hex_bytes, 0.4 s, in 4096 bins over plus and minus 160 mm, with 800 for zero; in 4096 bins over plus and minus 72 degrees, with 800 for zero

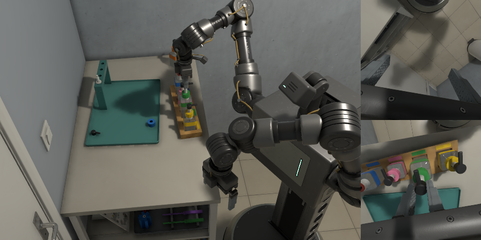R -16 1075 1304, 0 100 0, 15 0 -99, 21. L 85 998 670, 0 100 0, 58 0 -82, 110. Base. Camera 1289, -3 71 71, 100 4 0

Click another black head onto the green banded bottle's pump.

7FF8008B17FA7FE800FFF800800800800800800000800800800
